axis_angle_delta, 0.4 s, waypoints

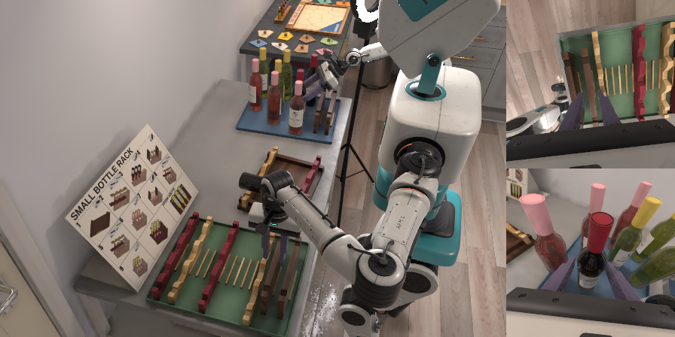R 508 -400 123, 70 33 -64, 42 -91 0, 72. L 339 382 130, 1 0 -100, 100 8 1, 33. Base. Camera 132 1050 1060, 28 -69 -67, -93 -36 -1

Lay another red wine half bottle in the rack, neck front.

right position: 0.0 0.0 -1.8; rotation: -0.61 0.52 -0.59 0.1
left position: 0.0 0.0 0.0
